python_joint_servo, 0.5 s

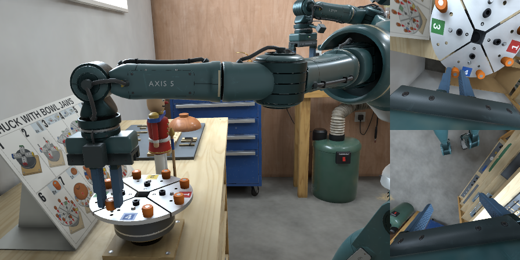R joints 116 34 -91 104 -66 98 -108, 402 -108 283, 0 0 -100, 0 100 0, 110. L joints 85 99 -82 49 88 -93 83, 193 784 139, 0 0 -100, -72 -70 0, 19. Torso joints 410. Base. Camera -327 993 403, 76 -60 -26, -63 -78 -6
right.servo_j([2.019, 0.586, -1.580, 1.812, -1.148, 1.709, -1.885])
right.gripper.move(0.110)
left.servo_j([1.486, 1.734, -1.423, 0.848, 1.534, -1.627, 1.455])
left.gripper.move(0.019)
torso.move(0.410)
base.move(0.000, 0.000, 0.000)

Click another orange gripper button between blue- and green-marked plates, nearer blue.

left.servo_j([1.480, 1.721, -1.437, 0.836, 1.546, -1.612, 1.458])
left.gripper.move(0.000)
